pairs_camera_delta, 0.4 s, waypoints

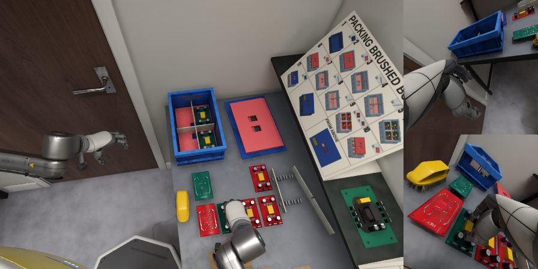R 102 303 913, 2 45 89, -16 -88 45, 13, tips 15 30 133, 17 71 135, 7 47 78, -11 44 69. L -336 76 944, 4 52 86, -68 64 -36, 81, tips 11 -3 134, 25 -99 135, 7 -100 135, -12 -100 131. Base. Camera 1766, 0 -48 -88

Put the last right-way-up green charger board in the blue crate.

R: position x=+0 y=-16 z=-25 rotation rx=-0.1 ry=+0.1 rz=-0.1 grip=-13 thumb thumb_x=+1 thumb_y=+16 thumb_z=-4 index index_x=+2 index_y=-16 index_z=-4 middle middle_x=+0 middle_y=+0 middle_z=-4 ring ring_x=+0 ring_y=+0 ring_z=-4 | L: position x=-1 y=+0 z=+0 rotation rx=+0.0 ry=+0.2 rz=+0.2 grip=+1 thumb thumb_x=+0 thumb_y=+1 thumb_z=+0 index index_x=+0 index_y=+0 index_z=+0 middle middle_x=+0 middle_y=+0 middle_z=+0 ring ring_x=+0 ring_y=+0 ring_z=+0 | base forward=+0 left=+0 turn_left=+0.0
